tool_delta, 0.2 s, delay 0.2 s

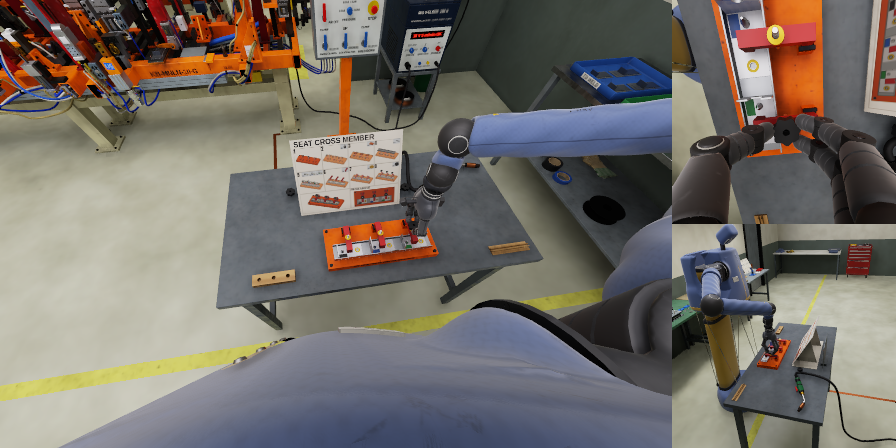R 277 738 452, -1 100 0, 2 0 100, 25, tips 0 -23 176, 15 24 178, -15 23 178. Base. Head -8 58. Camera 842, 0 85 53, 100 0 0

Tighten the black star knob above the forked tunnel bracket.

R500500499500500488487t500499500i500501500m500501500 B500500500
